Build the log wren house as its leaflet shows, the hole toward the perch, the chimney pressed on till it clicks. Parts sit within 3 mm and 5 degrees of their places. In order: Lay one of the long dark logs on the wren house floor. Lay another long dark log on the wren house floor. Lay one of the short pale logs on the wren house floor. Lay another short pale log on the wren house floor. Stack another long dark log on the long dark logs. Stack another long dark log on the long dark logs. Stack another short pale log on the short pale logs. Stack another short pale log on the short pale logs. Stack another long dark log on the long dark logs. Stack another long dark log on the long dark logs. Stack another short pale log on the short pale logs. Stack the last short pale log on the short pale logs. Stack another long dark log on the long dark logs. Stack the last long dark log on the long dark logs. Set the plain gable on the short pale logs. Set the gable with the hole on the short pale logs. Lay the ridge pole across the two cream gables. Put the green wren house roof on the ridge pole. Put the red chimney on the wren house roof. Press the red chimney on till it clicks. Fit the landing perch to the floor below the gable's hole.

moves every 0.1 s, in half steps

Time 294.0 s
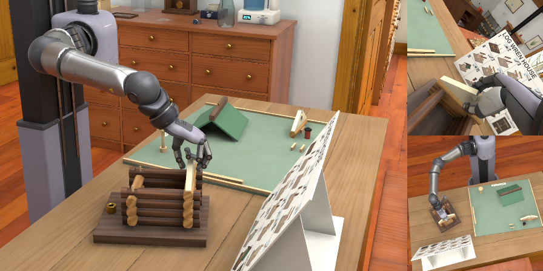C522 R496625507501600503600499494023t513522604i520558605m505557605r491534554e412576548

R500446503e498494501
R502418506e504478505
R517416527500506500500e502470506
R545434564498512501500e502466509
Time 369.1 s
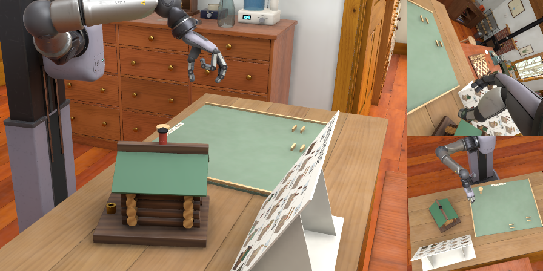C522 R502592561499599484600500491050t513508605i520571605m505570605r492534556e407558562

B467444548
B465441551
B464439553
B464438554
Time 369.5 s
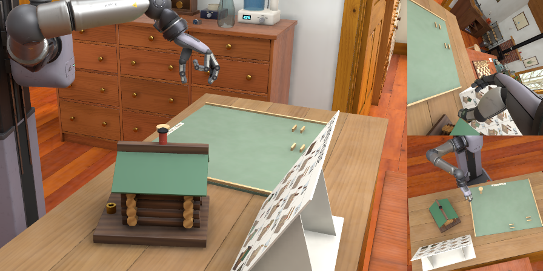C522 R497592558501599484600500506050t513508605i520571605m505570605r492534556e403558545

B464438553
B464439553
B464440553
B465441551
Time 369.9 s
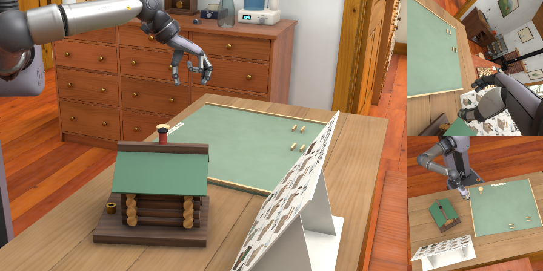C522 R493592554504599484598500522050t513508605i520571605m505570605r492534556e402558526

B467444548
B469447545
B471452542
B474456538
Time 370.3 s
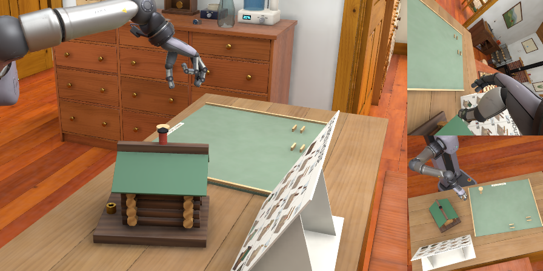C522 R490592550506599485594500535050t513508605i520571605m505570605r492534556e404558509

B477462533
B480468529
B483474523
B487480517
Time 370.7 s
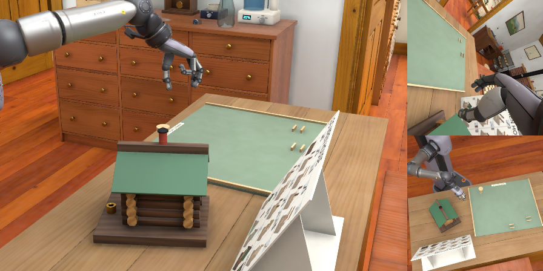C522 R489592547507599486591500542050t513508605i520571605m505570605r492534556e406558499

B492487511
B496494506
hold
hold
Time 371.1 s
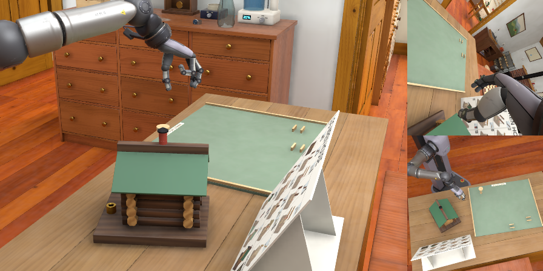C522 R489592547507599486590500544050t513508605i520571605m505570605r492534556e407558496

hold
hold
R490498529499492498500
R481498565496484498500
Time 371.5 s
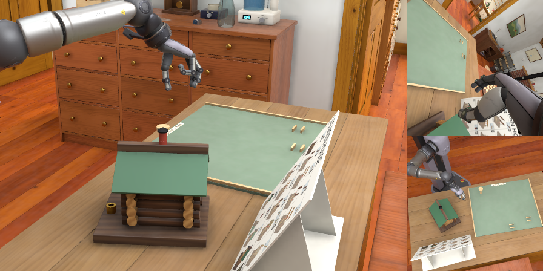C522 R488592549508599486589499545050t513508605i520571605m505570605r492534556e407558497

R468498609495472497500
R461498638495466497500
R455500656493460495500e530464561
R453502663493458495500e534466573
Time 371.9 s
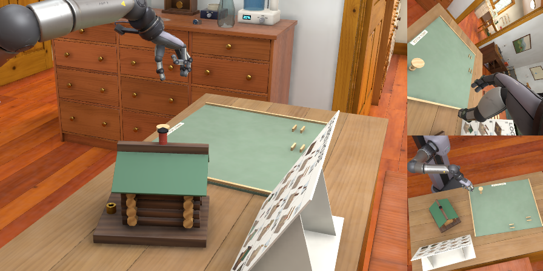C522 R482592571513598484578500562050t513508605i520571605m505570605r492534556e410552504

R451510664493458495500e536470579
R452524659493458495500e536476582
R458562635495458494500e537496570
R469600604496458493500e539516554
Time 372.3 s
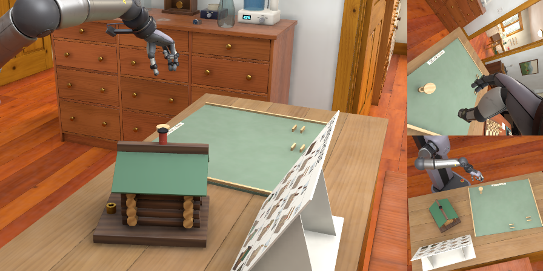C522 R475598597521596484561500579050t513508605i520571605m505570605r492534556e416548518

R480632561496458493500e538538528
R487644529496460493500e536548512
R492636509498466494500e531552503
R494616502499472496500
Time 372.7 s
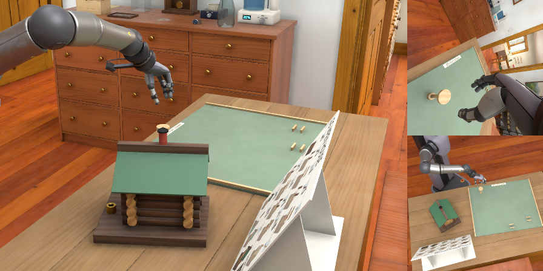C522 R473621602528595487542500591050t513508605i520571605m505570605r492534556e423555522

R496586501
R496560501
R497534503
hold
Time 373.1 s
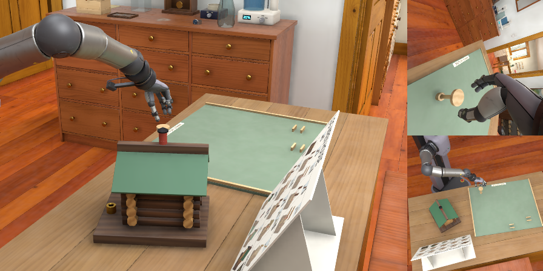C522 R473631602529595489537500593050t513508605i520571605m505570605r492534556e425559523

hold
hold
hold
R500516503499498498500
R500534503
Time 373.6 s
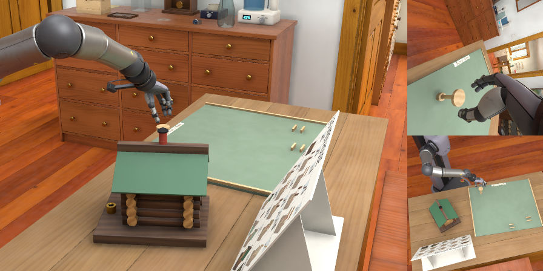C522 R473633602529595489537500593050t513508605i520571605m505570605r492534556e425560523

R500546503
R500544503
R498530501
hold
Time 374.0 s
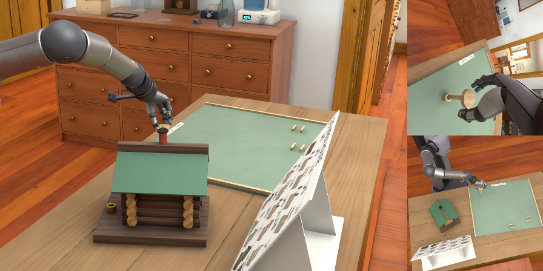C522 R473640602529595488536500593050t513508605i520571605m505570605r492534556e427563525

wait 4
R498500501
hold
hold
Rt500505500i500495500m500495500
hold
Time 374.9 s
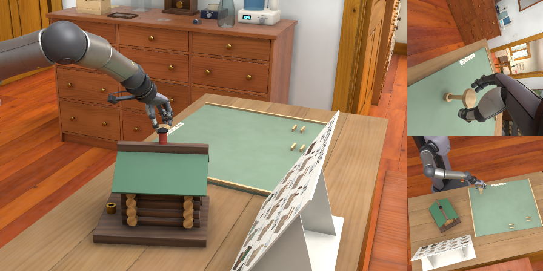C522 R473640602529595488536500593048t513509605i520570605m505569605r492534556e427563525

Rt500505500i500495500m500495500
Rt500504500i500495500m500495500
Rt500504500i500495500m500495500
Rt500504500i500494500m500495500
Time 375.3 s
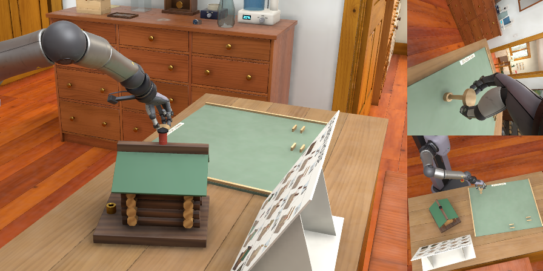C522 R473640602529595488536500593036t513514605i520563606m505562605r492534556e427563525

Rt500501500i500494500m500495500
Rt500502500i500499500m500499500
Rt500508499i499498499m500499499r500500499
Rt501513498i499497499m500498499r500500497
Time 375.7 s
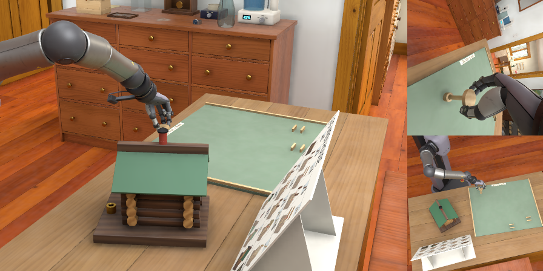C522 R473640602529595488536500593034t513514605i520561606m505561605r492534556e427563525

R498490501t501513498i499495499m500496499
R497474503t501512498i499492499m500494499r500500498
R493448498500494500500r500500498e487480485
R485424491500484500500m500493498r500500498e476472468
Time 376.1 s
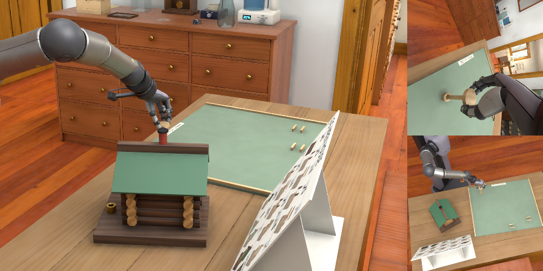C522 R473637602529595489536500593032t513516605i520561606m505561605r492534552e427561524

R466414474500474500500r500500498e465476438
R435420452500464500500e451490409
R413442435500458500500m500494498r500500498e443512389
R403468427500458500500e438532387
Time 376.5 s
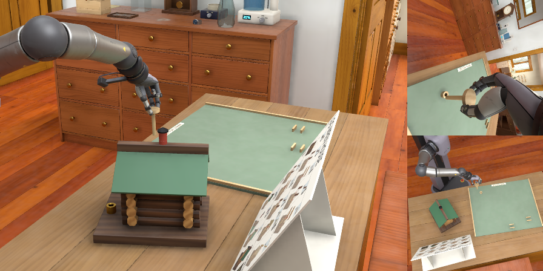C522 R465624596531595494518500598032t513516605i520561606m505560605r492534550e419559511

R410486432500462500500e441544401
R423496444498470501500r500501498e448548418
R444500460498478501500e461540444
R467500478
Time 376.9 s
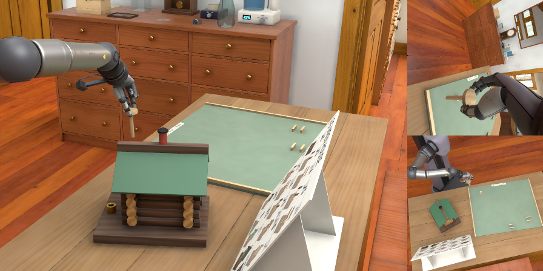C522 R452622585532595500499500600032t513516605i520561606m506560605r492535548e411566496

hold
R496500501500498500500r500501499
hold
hold
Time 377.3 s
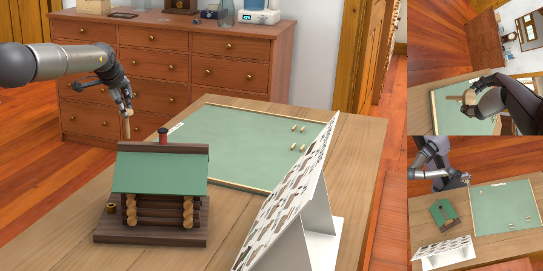C522 R450622584532595501497500600032t513516605i520561606m506560605r492536547e409568494

B500499499
B498494490
B493485474
B488475456
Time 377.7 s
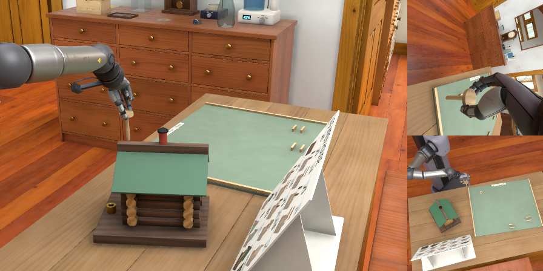C522 R450623578532595499500500600032t513516605i520561606m506560605r492536547e406568489

B484468444
B482464438
B483466441
B486471450
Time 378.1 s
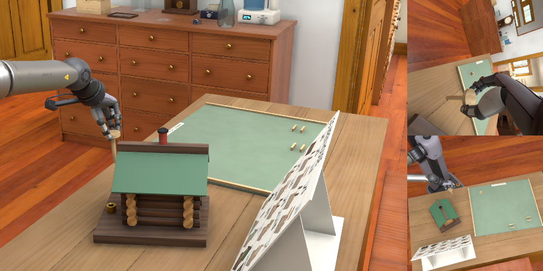C522 R446622541531595495518500598032t513516605i520561606m506560605r492536547e387568462

B490480464
R501500507 B495490482
hold
hold
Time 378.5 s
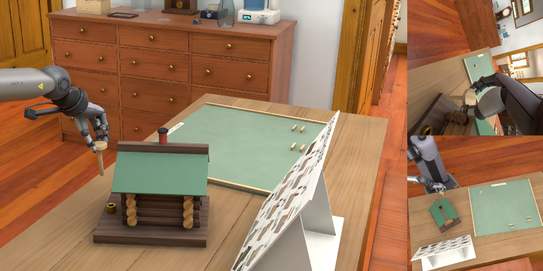C522 R442622527531595493524500597032t513516605i520561606m506560605r492536547e379568452

hold
hold
hold
R498498501
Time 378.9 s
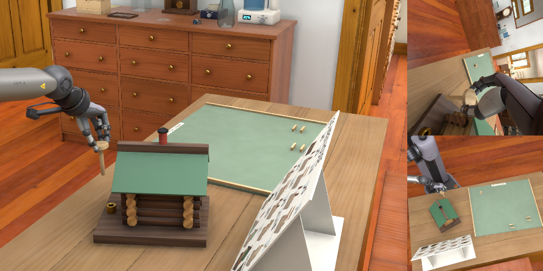C522 R443623528531595493524500597032t513516605i520561606m506560605r492536547e379568452

hold
hold
hold
R508500478498486501500
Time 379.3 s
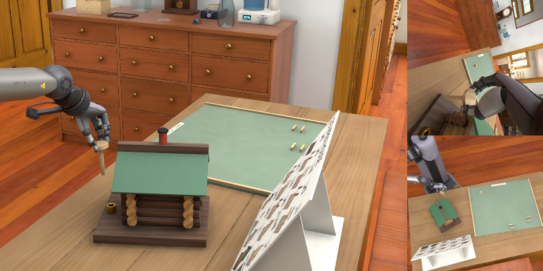C522 R443622528531595492524500597032t513516605i520561606m506560605r492536547e379568452

R517500452500472503500
R529502422499456506500
R533506408501448507500
R529516416501448504500
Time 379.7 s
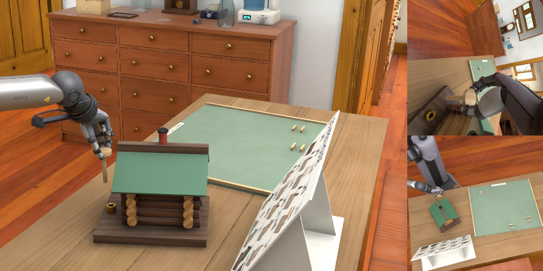C522 R447623517529596498504501600032t513516605i520561606m506560605r492536547e377572450

R523526437503456503500
R514534463501472502500
R507534484
R502524496t500512498
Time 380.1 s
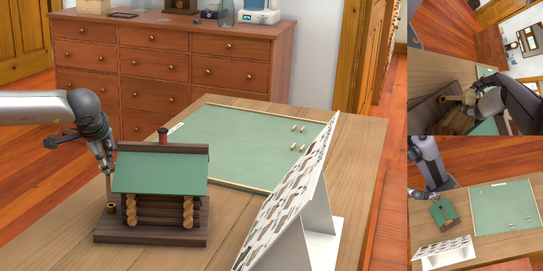C522 R450628509527596505484499599032t513516605i520561606m506560605r492536547e380575451

hold
hold
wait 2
R500500503499500498500
R503502503
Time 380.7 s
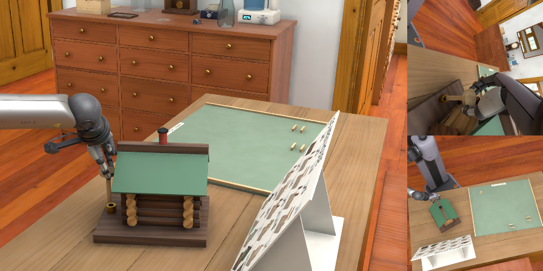C522 R450630509527596505484500599032t513516605i520561606m506560605r492536547e380575451

R503506503
R503510503
R501510502
R501510502
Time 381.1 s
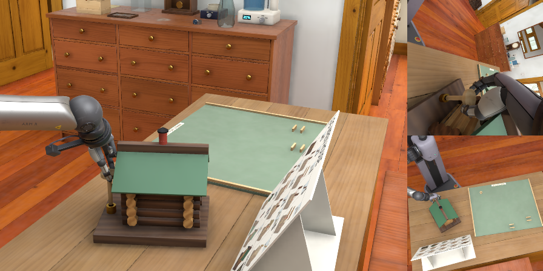C522 R450631509528596504484500599032t513516605i520561606m506560605r492536547e381575451

R498510501
R498510501
R498510501
R498510501
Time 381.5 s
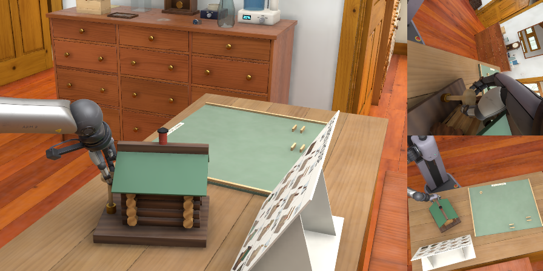C522 R450633509528596504484500599032t513516605i520561606m506560605r492536547e381575451

R500510503
R500510503
R500510503
R498510501
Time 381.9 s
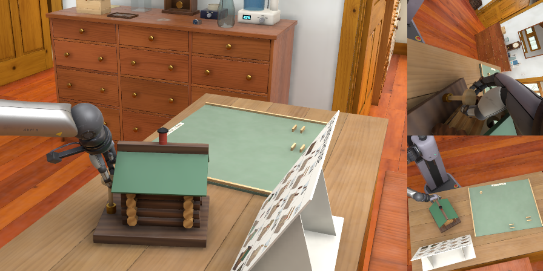C522 R451635509528596504484500599032t513516605i520561606m506560605r492536547e381576452

R498508501
hold
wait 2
Rt500509498i500495499m499496499
Rt500503500i500498500m500499500
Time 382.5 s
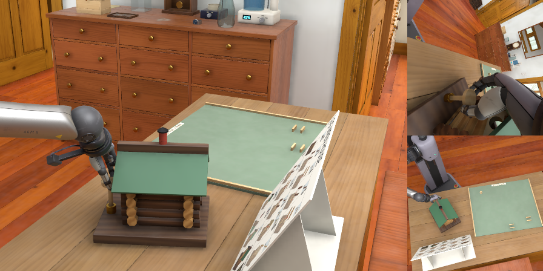C522 R450636509528596504484500599032t512516605i520560606m505560605r492536547e381576452

Rt500499500i500501500m500501500
Rt500498500i500502500m501502500
Rt500497500i500504500m500503500
Rt500496500i500505500m500504500
Rt500494500i500509500m500508500r500499504
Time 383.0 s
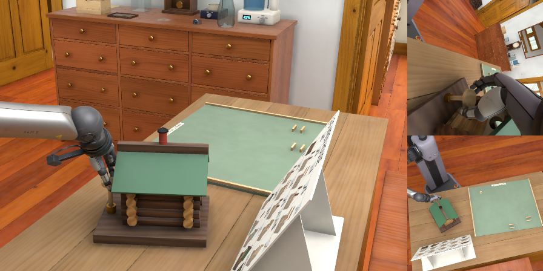C522 R450636509528596504484500599042t512511605i520566606m505565605r492536547e381576452

Ri500506500r500498505
Rt500498500r500498506
Rr500499505
R498496501
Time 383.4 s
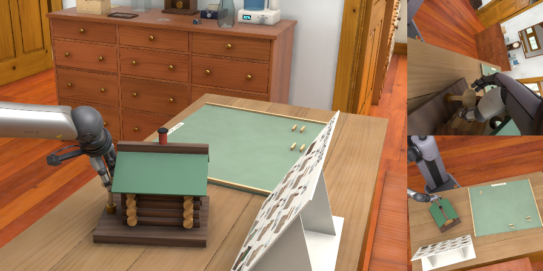C522 R450636509528596504484500599050t512508605i520570606m506570605r492534554e381576452

R497480503r500500502
R491458502
R477426501
R462400495498500501500
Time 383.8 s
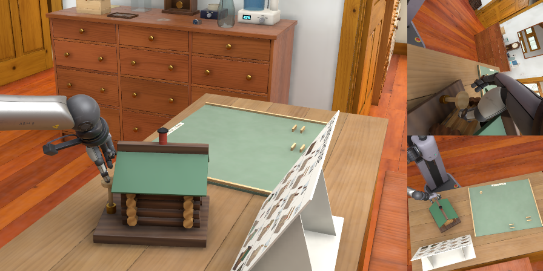C522 R448629509528596504484500599050t512508605i520570606m506570605r492534555e379575451

R455384477496500514500
R454382460496500529500
R461392452495500538500
R469408453495498538500e506478508
